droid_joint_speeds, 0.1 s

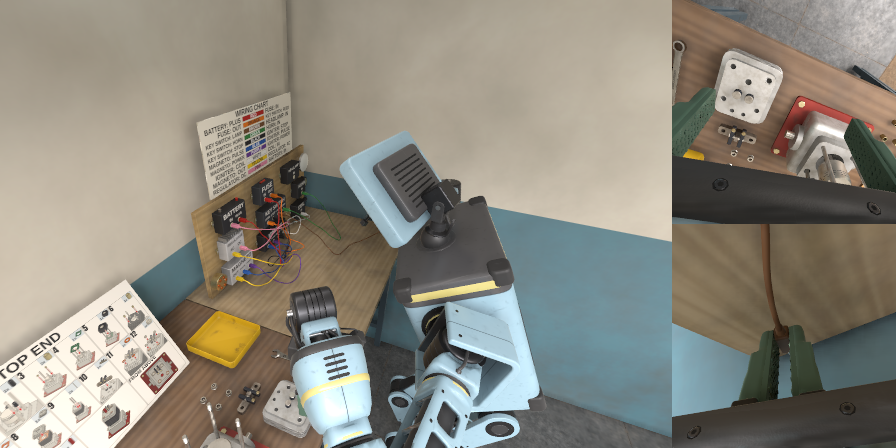R joints 120 105 -105 118 62 -104 136, 248 -628 44, -29 -44 -85, 85 -53 -1, 11. L joints 129 75 -73 130 113 -110 60, 340 335 229, 0 0 -100, -1 100 0, 110. Torso joints 410. Base. Camera 229 747 870, 15 -84 -52, -98 -20 4

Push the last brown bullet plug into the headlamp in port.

[0.28, -0.21, 0.15, 0.02, -0.09, -0.18, -0.68, 1.00, -0.05, 0.01, -0.03, 0.01, -0.04, 0.03, -0.02, 0.00, 0.014, 0.000, 0.000, 0.00]
